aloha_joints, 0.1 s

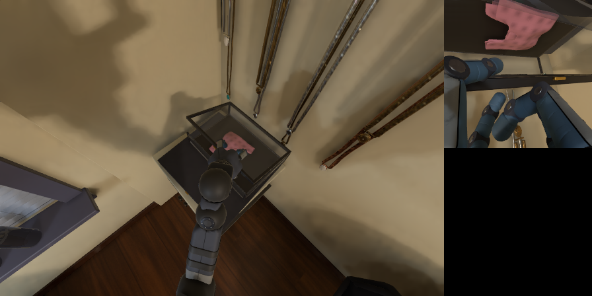R joints -15 20 115 0 -93 -31, 513 140 201, 64 18 -74, 48 67 57, 54, tips 0 -35 146, -21 0 94, 0 36 147, -35 0 147. Torso joints 381. Base. Camera 258 31 753, 43 23 -87, 47 -88 0
[-0.266, 0.357, 2.002, -0.008, -1.628, -0.537, 0.36, 0.000, -0.035, 0.146, -0.021, 0.000, 0.094, 0.000, 0.036, 0.147, -0.035, 0.000, 0.147, 0.381, 0.000, 0.000, 0.000]

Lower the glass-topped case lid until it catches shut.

[-0.279, 0.219, 2.016, 0.001, -1.429, -0.625, 0.36, 0.000, -0.034, 0.146, -0.020, 0.000, 0.094, 0.000, 0.036, 0.147, -0.035, 0.000, 0.147, 0.382, 0.000, 0.000, 0.000]
